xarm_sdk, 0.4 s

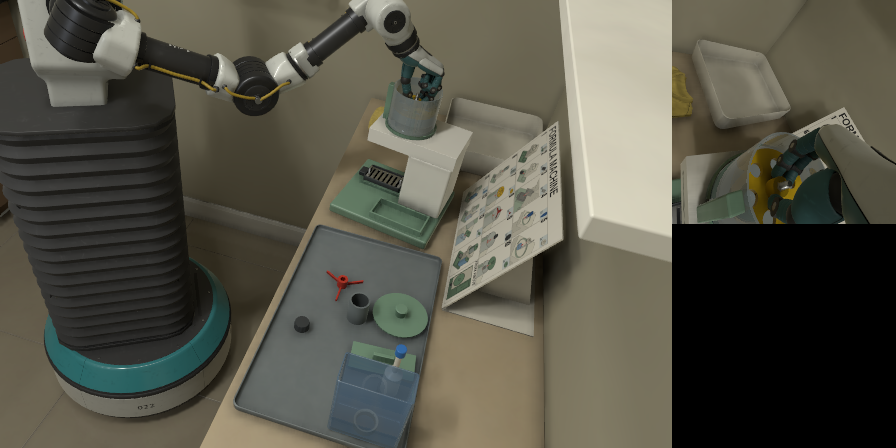R 688 -194 1041, 2 -7 -100, 100 9 2, 15, tips 14 33 124, 24 62 125, 6 62 125, -10 43 56, -22 41 51. Base. Camera 158 -1181 1633, 27 69 -67, 96 -27 11
arm.set_servo_cartesian([687.8, -194.3, 1040.9, 179.1, 3.9, 95.1])
arm.set_gripper_position(129)
arm.move_thumb(14.4, 32.6, 124.0)
arm.move_index(23.5, 61.9, 125.1)
arm.move_middle(6.3, 62.3, 124.9)
arm.move_ring(-10.1, 43.1, 55.7)
arm.move_little(-21.8, 41.3, 50.9)
base.move(0.0, 0.0, 0.0)

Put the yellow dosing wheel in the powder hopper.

arm.set_servo_cartesian([687.9, -194.7, 1030.3, 179.1, 3.9, 95.1])
arm.set_gripper_position(0)
arm.move_thumb(15.7, 45.3, 120.1)
arm.move_index(22.4, 55.4, 123.2)
arm.move_middle(5.8, 56.5, 122.9)
arm.move_ring(-10.2, 43.4, 55.5)
arm.move_little(-21.4, 41.3, 51.0)
base.move(-0.2, 0.0, 0.0)
